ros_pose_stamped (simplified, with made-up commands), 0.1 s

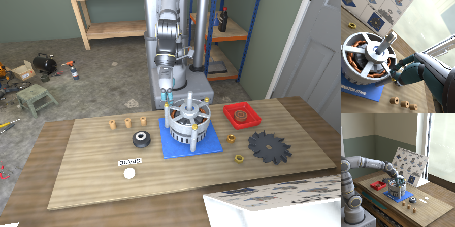R 419 -69 129, 1 0 -100, 96 -27 1, 0, tips 19 40 101, 23 42 104, 5 38 53. Base. Camera 913 -127 527, -74 10 -67, 14 99 -1
pose: {position: {x: 0.4189, y: -0.0692, z: 0.1292}, orientation: {x: 0.796, y: 0.605, z: 0.001, w: 0.003}}
gripper: {position: 0.0000}
thumb: {thumb_x: 0.0191, thumb_y: 0.0398, thumb_z: 0.1010}
index: {index_x: 0.0231, index_y: 0.0422, index_z: 0.1043}
middle: {middle_x: 0.0051, middle_y: 0.0375, middle_z: 0.0525}
base: {forward: 0.0000, left: 0.0000, turn_left: 0.000}

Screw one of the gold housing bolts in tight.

pose: {position: {x: 0.4179, y: -0.0717, z: 0.1279}, orientation: {x: 0.796, y: 0.605, z: -0.002, w: 0.002}}
thumb: {thumb_x: 0.0139, thumb_y: 0.0402, thumb_z: 0.1012}
index: {index_x: 0.0150, index_y: 0.0377, index_z: 0.1025}
middle: {middle_x: 0.0051, middle_y: 0.0370, middle_z: 0.0575}
base: {forward: -0.0001, left: 0.0000, turn_left: 0.000}
